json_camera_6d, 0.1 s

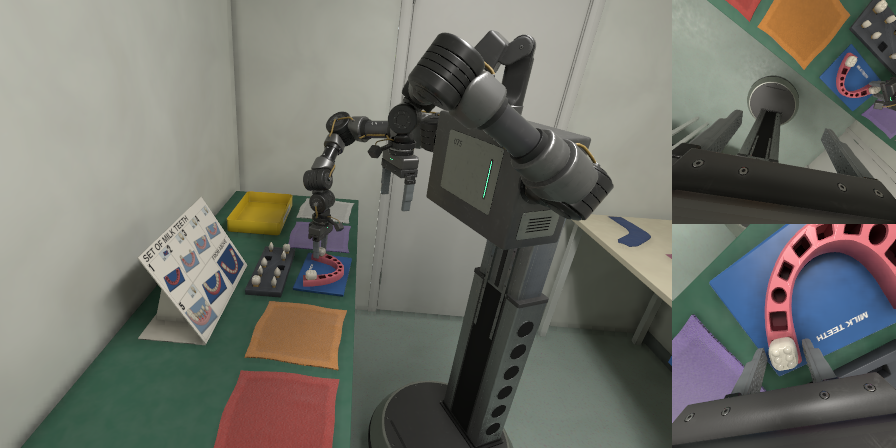R -61 105 1508, -6 90 43, -43 36 -83, 50. L 156 -70 1049, -5 90 43, -33 -42 85, 110. Base. Camera 1588, 6 -90 -43
{"right": {"position": [-0.061, 0.105, 1.508], "rotation": [0.901, 0.231, -0.368, -0.431, 0.362, -0.826], "gripper": 0.050}, "left": {"position": [0.156, -0.070, 1.049], "rotation": [-0.942, 0.094, -0.321, -0.331, -0.418, 0.846], "gripper": 0.110}, "base": [0.000, 0.000, 0.000]}

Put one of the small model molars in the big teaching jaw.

{"right": {"position": [-0.060, 0.099, 1.505], "rotation": [0.901, 0.230, -0.368, -0.431, 0.361, -0.827], "gripper": 0.050}, "left": {"position": [0.156, -0.070, 1.049], "rotation": [-0.942, 0.094, -0.322, -0.331, -0.419, 0.846], "gripper": 0.110}, "base": [0.000, 0.000, 0.000]}
